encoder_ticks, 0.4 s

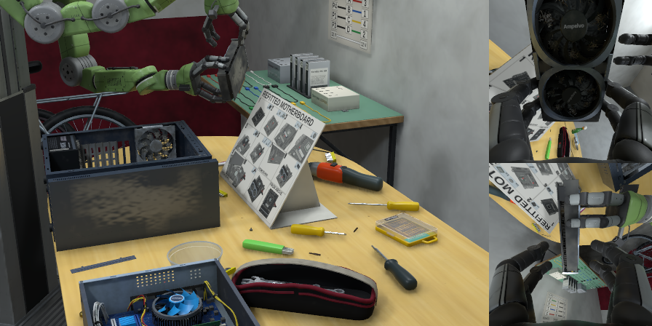R joints -25 42 42 39 144 142 -24, 601 132 424, 5 37 -93, -100 -2 -6, 64, tips 18 -41 147, 18 39 147, -18 40 147, -18 -40 147. L joints -20 -16 12 102 93 25 51, 601 107 310, 100 2 6, -5 -37 93, 89, tips 19 54 148, 18 -51 147, -18 -51 147, -18 54 147. Torso joints 789. Base. Camera 1216 -1773 759, -27 90 -34, 96 28 -2
1764,2527,2528,2495,3683,3668,1778,64,18,-41,147,18,39,147,-18,40,147,-18,-40,147,1822,1870,2179,3203,3107,2327,2623,89,19,54,148,18,-51,147,-18,-51,147,-18,54,147,789,0,0,2048

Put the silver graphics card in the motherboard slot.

1764,2529,2525,2494,3685,3665,1780,64,18,-40,147,18,40,147,-18,40,147,-18,-40,147,1823,1871,2178,3202,3103,2326,2623,74,18,28,146,18,-7,139,-18,-8,140,-18,8,139,789,-20,-94,2209
